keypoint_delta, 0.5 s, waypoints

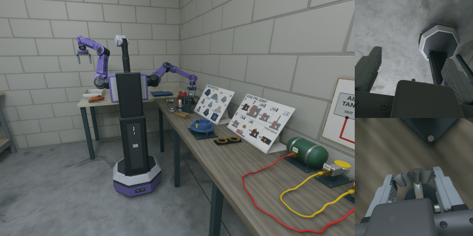R 147 445 1975, -16 88 -44, -94 0 34, 57. L -949 72 1903, 0 100 0, 95 0 30, 94. Base. Camera 556, 0 34 94, 100 1 0

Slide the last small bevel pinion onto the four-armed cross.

R505570514483483479501483472 L500500500 B500500500
